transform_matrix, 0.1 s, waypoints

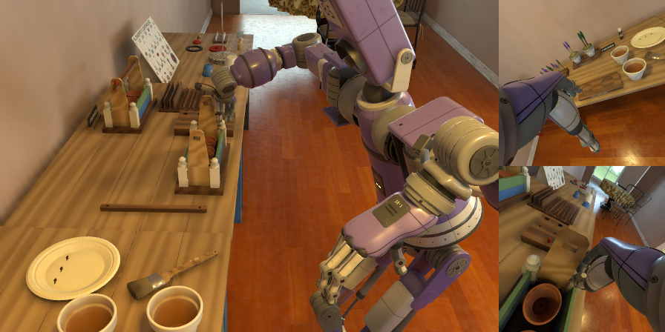R 314 -609 926, 11 -4 -99, -43 -90 -1, 13, tips 15 37 125, 22 64 125, 3 65 125, -13 74 122. L 342 442 1192, 0 0 -100, -100 0 0, 96, tips 15 12 123, 21 -106 124, 4 -106 125, -13 -107 122. Base. Camera 629 853 1663, -24 -82 -53, -96 27 1
right matrix: 0.898 -0.427 0.107 0.314 -0.425 -0.904 -0.038 -0.609 0.113 -0.011 -0.994 0.926; gripper: 0.013; thumb: 0.015 0.037 0.125; index: 0.022 0.064 0.125; middle: 0.003 0.065 0.125; ring: -0.013 0.074 0.122
left matrix: 0.000 -1.000 -0.002 0.342 -1.000 0.000 -0.001 0.442 0.001 0.002 -1.000 1.192; gripper: 0.096; thumb: 0.015 0.012 0.123; index: 0.021 -0.106 0.124; middle: 0.004 -0.106 0.125; ring: -0.013 -0.107 0.122
base: 0.000 0.000 0.000

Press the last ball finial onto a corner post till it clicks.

right matrix: 0.898 -0.426 0.108 0.313 -0.424 -0.905 -0.038 -0.609 0.114 -0.011 -0.993 0.922; gripper: 0.000; thumb: 0.015 0.053 0.120; index: 0.021 0.058 0.124; middle: 0.004 0.057 0.122; ring: -0.012 0.073 0.122
left matrix: 0.000 -1.000 0.000 0.342 -1.000 0.000 -0.001 0.442 0.001 0.000 -1.000 1.193
base: -0.001 0.000 -0.001
